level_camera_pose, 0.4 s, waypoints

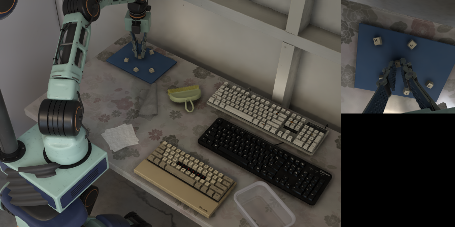R -123 1297 1640, 0 100 0, 99 0 -16, 12. Base. Camera 1332, 0 71 70, 100 0 0
R469824660500600500599500484012 B500500500

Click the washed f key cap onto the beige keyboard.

R470820659500600500599500485000
